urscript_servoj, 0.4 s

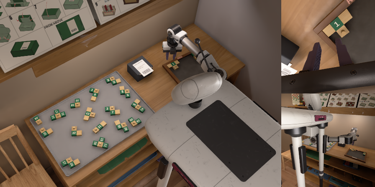R joints 85 97 -85 86 -84 96 37, 668 -375 106, 0 -1 -100, -57 -82 0, 31. Torso joints 561. Base. Camera -222 616 1593, 44 -37 -82, -62 -78 3
servoj([1.4758, 1.6945, -1.4795, 1.5002, -1.4595, 1.6671, 0.6374])
rq_move(184)
set_torso([0.561])
set_base([0.000, 0.000, 0.0000])

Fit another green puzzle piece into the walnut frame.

servoj([1.3899, 1.7177, -1.4676, 1.6518, -1.4109, 1.6608, 0.9285])
